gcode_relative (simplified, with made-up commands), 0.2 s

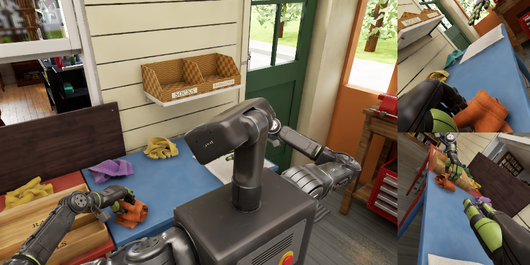R 401 -294 891, 11 30 -95, 38 87 32, 30, tips 55 104 74, 27 143 96, 4 153 102, -18 145 98, -40 123 86. L 458 149 847, 16 -35 -93, -36 85 -38, 16, tips 16 -35 123, 21 -66 125, 4 -65 125, -12 -64 122, -28 -66 109. Base. Camera -309 326 1536, 75 -48 -46, -54 -84 -2

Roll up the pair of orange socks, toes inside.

T1 G91 G1 X0.0 Y0.0 Z0.0 A0.0 B0.0 C0.0 S30.1
T2 G91 G1 X0.1 Y0.3 Z0.5 A0.0 B0.0 C0.0 S8.3
T2 M100 (ring) 0.0 1.2 0.0
T2 M100 (little) 0.9 1.1 0.0
